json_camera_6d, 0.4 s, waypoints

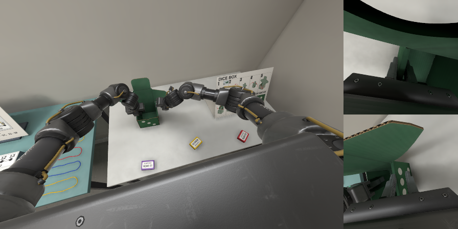R -83 -58 805, -48 14 87, 88 9 47, 25. L -231 -3 837, -3 36 93, 98 -19 11, 16. Base. Camera 764, 0 -55 -84
{"right": {"position": [-0.083, -0.058, 0.805], "rotation": [0.013, -0.987, 0.162, 0.877, 0.089, 0.472], "gripper": 0.025}, "left": {"position": [-0.231, -0.003, 0.837], "rotation": [-0.215, -0.914, 0.343, 0.976, -0.190, 0.106], "gripper": 0.016}, "base": [0.000, 0.000, 0.000]}

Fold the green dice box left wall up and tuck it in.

{"right": {"position": [-0.082, -0.053, 0.812], "rotation": [0.003, -0.986, 0.168, 0.886, 0.080, 0.456], "gripper": 0.024}, "left": {"position": [-0.233, -0.003, 0.839], "rotation": [-0.212, -0.915, 0.343, 0.976, -0.184, 0.114], "gripper": 0.007}, "base": [0.000, 0.000, 0.000]}
